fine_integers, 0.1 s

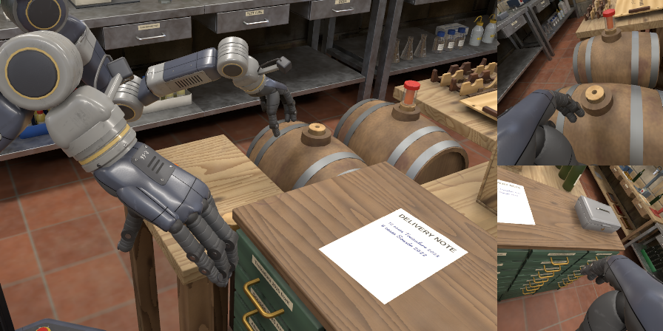R 538 -288 323, 0 0 -100, 100 0 0, 96, tips 15 -12 123, 21 106 124, 4 106 125, -13 107 122, -28 104 102. L 560 421 123, 32 -7 -94, -24 -97 -1, 68, tips 15 -5 124, 24 -88 126, 7 -88 125, -10 -40 66, -21 -39 59. Base. Camera 696 -695 714, -16 83 -54, 98 21 3
53826,-28781,32267,-22192,-22187,15,9600,1495,-1202,12307,2111,10563,12424,395,10632,12533,-1254,10667,12163,-2813,10435,10223,56021,42120,12296,30397,-3799,5177,6806,1485,-505,12444,2373,-8829,12563,671,-8793,12505,-993,-4013,6590,-2109,-3948,5924,0,0,0

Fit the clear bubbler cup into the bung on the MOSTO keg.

53752,-28812,32260,-22200,-22194,-3,9600,1492,-1200,12307,2112,10562,12425,393,10631,12533,-1256,10666,12164,-2814,10434,10224,53234,37592,12646,30087,-4806,4971,6840,1513,-477,12480,2370,-8847,12563,668,-8810,12507,-995,-4014,6604,-2160,-3939,5864,-4,-3,0
